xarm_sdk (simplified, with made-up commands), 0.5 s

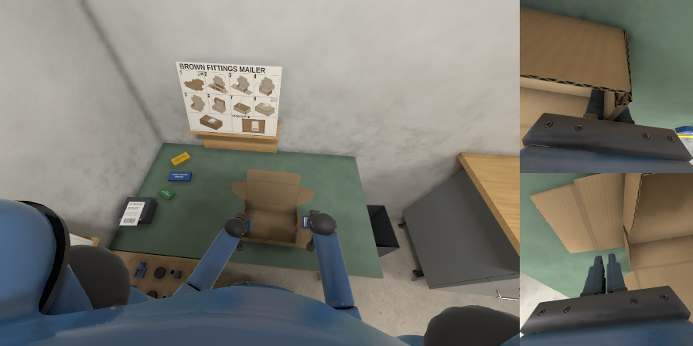R 439 -154 109, 41 1 -91, -3 100 0, 10. L 429 136 28, 47 1 -88, -2 100 0, 13. Base. Head 8 55. Camera 99 11 915, 57 8 -82, 14 -99 0
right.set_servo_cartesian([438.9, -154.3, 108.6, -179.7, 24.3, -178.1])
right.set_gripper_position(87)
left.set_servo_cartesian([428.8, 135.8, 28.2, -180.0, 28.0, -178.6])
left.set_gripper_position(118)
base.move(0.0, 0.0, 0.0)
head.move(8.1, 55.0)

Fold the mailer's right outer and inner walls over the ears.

right.set_servo_cartesian([439.3, -261.0, 58.6, -179.8, 3.9, -178.1])
right.set_gripper_position(0)
left.set_servo_cartesian([428.9, 135.7, 22.0, -179.9, 27.6, -178.4])
left.set_gripper_position(62)
base.move(0.1, 0.0, 0.0)
head.move(8.0, 55.0)
